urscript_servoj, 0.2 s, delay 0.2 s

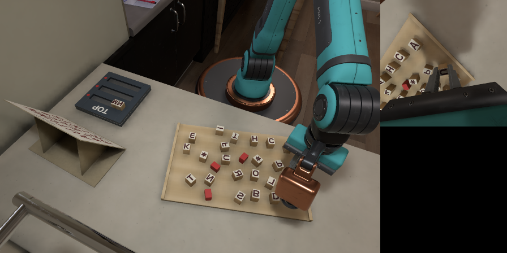R joints -3 9 103 0 68 35, 725 40 832, 0 0 -100, 52 86 0, 21. Camera 1045 -190 1363, -61 -8 -79, -15 99 2
servoj([-0.0592, 0.1561, 1.7954, 0.0012, 1.1898, 0.6024])
rq_move(207)

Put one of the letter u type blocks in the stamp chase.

servoj([0.0273, 0.1156, 1.7980, 0.0022, 1.2269, 0.6498])
rq_move(255)
